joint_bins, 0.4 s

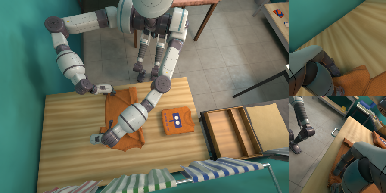R joints -44 123 71 104 130 -67 -79, 646 -213 801, -1 0 -100, -40 92 0, 20, tips 22 37 153, 30 77 155, 6 77 154. L joints 120 0 -78 33 98 -61 -39, 994 -145 801, 0 1 -100, -40 92 1, 19, tips 21 -37 153, 30 -76 155, 6 -76 154. Torso joints 269. Base. Camera 952 138 1814, -33 -5 -94, -25 97 3

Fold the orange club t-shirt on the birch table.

128 129 128 129 128 129 129 14 127 132 128 128 123 128 128 123 128 127 130 128 131 127 128 129 5 128 123 128 128 133 128 128 133 128 128 128 128 128
